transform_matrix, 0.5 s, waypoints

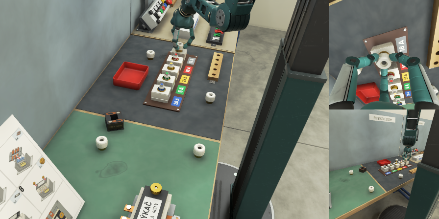R 300 -331 75, 0 2 -100, -66 75 1, 29, tips 0 -23 152, 19 11 152, -19 11 152. Base. Camera 178 975 749, 10 -78 -62, -98 -18 8
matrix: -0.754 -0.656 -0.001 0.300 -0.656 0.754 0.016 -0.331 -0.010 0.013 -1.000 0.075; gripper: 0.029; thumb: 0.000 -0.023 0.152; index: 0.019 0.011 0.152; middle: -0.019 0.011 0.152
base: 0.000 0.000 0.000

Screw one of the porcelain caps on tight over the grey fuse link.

matrix: -0.666 -0.746 -0.002 0.301 -0.746 0.666 0.006 -0.331 -0.003 0.005 -1.000 0.076; gripper: 0.032; thumb: 0.000 -0.025 0.152; index: 0.021 0.012 0.153; middle: -0.021 0.012 0.152
base: 0.000 0.000 0.001
